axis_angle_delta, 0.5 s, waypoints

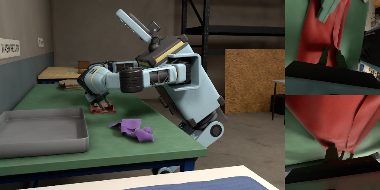R 488 -2 18, 0 61 -79, -100 0 -1, 0. L 440 88 27, -49 -43 -76, -84 1 54, 26. Base. Camera 581 1567 339, -22 -96 -17, -97 22 1

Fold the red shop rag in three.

right position: 0.0 0.0 -0.4; rotation: -0.83 0.56 -0.06 0.3; gripper: 0.0
left position: -0.5 0.0 -0.6; rotation: 0.04 -1.00 0.03 12.5; gripper: 2.7
base: 0.0 0.0 0.0
